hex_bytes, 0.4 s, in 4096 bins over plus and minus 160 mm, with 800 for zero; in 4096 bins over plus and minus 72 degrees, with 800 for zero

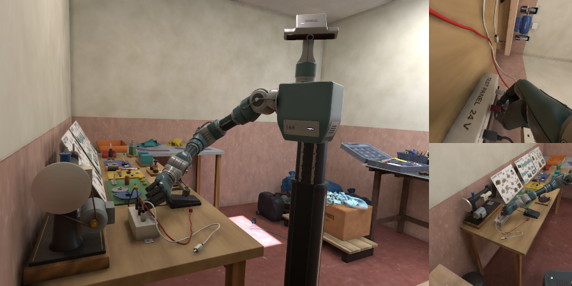R -216 317 819, -72 51 -47, 49 -12 -87, 1, tips 14 36 123, 16 58 126, 7 45 63, -10 43 56, -22 42 51. Base. Camera 1203, 1 12 99, 100 -4 0

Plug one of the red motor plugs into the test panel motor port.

79683A7D97F780B75FFFF800800800800800800800800800800800800800800800800800800
